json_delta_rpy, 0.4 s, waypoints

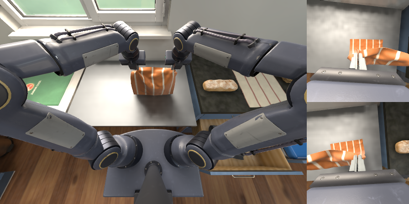R 461 -109 701, 38 0 -92, 0 -100 0, 2. L 460 91 701, 38 0 -92, 0 -100 0, 3. Base. Head 0 62. Camera 36 0 1101, 47 0 -88, 0 -100 0

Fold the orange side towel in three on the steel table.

{"right": {"position": {"x": -32.9, "y": 0.2, "z": -34.9}, "rotation": {"roll": 0.0, "pitch": 4.0, "yaw": -0.1}, "grip": 0.01}, "left": {"position": {"x": -32.7, "y": 0.0, "z": -35.2}, "rotation": {"roll": 0.0, "pitch": 4.0, "yaw": 0.0}, "grip": 0.01}, "base": {"forward": 0.1, "left": 0.1, "turn_left": 0.0}, "head": {"pan": -0.1, "tilt": 0.0}}
